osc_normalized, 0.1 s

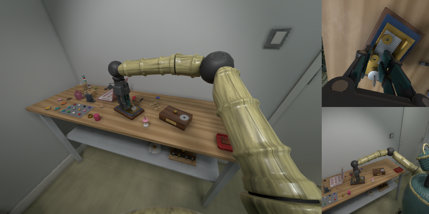R 737 215 73, 0 -1 -100, 91 -41 0, 26. Head -2 35. Camera 139 -3 468, 82 -2 -57, -3 -100 0

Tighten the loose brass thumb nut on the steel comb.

[0.003, -0.001, 0.001, 0.002, 0.011, 0.313, 0.53, 0.000, 0.000]
